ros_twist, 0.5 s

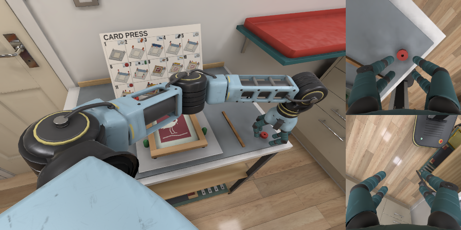R 336 -325 152, 0 1 -100, -13 99 1, 70, tips 19 -43 131, 19 43 131, -19 43 131, -19 -43 131. L 568 43 51, 0 0 -100, 13 -99 0, 37, tips 19 26 131, 19 -27 131, -19 -26 131, -19 26 131. Base. Head 46 50. Camera 107 54 535, 44 47 -77, 72 -69 0

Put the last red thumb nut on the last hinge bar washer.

right_twist: {linear: {x: 0.000, y: 0.000, z: 0.000}, angular: {x: 0.00, y: 0.00, z: 0.00}}
right_gripper: {position: 0.070}
right_thumb: {thumb_x: 0.000, thumb_y: 0.000, thumb_z: 0.000}
right_index: {index_x: 0.000, index_y: 0.000, index_z: 0.000}
right_middle: {middle_x: 0.000, middle_y: 0.000, middle_z: 0.000}
right_ring: {ring_x: 0.000, ring_y: 0.000, ring_z: 0.000}
left_twist: {linear: {x: 0.002, y: 0.004, z: -0.037}, angular: {x: 0.00, y: 0.00, z: 0.02}}
left_gripper: {position: 0.037}
left_thumb: {thumb_x: 0.000, thumb_y: 0.000, thumb_z: 0.000}
left_index: {index_x: 0.000, index_y: 0.000, index_z: 0.000}
left_middle: {middle_x: 0.000, middle_y: 0.000, middle_z: 0.000}
left_ring: {ring_x: 0.000, ring_y: 0.000, ring_z: 0.000}
cmd_vel: {linear: {x: 0.000, y: 0.000}, angular: {z: 0.000}}
head: {pan: 0.00, tilt: 0.00}
